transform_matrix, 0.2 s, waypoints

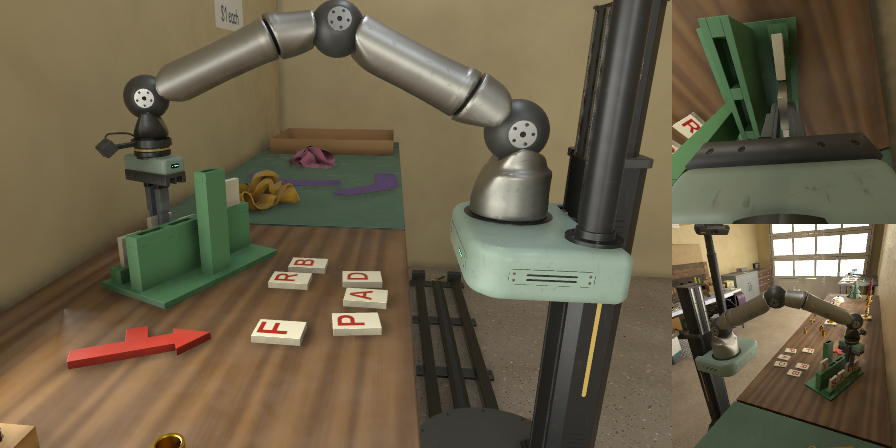R 703 111 105, 0 0 -100, 91 -43 0, 11. Base. Camera 275 971 374, 10 -95 -30, -99 -11 0
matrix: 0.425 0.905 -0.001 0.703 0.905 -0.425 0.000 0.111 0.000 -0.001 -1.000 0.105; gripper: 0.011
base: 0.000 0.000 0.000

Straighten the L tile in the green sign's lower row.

matrix: 0.428 0.904 -0.001 0.703 0.904 -0.428 0.004 0.110 0.003 -0.002 -1.000 0.097; gripper: 0.000
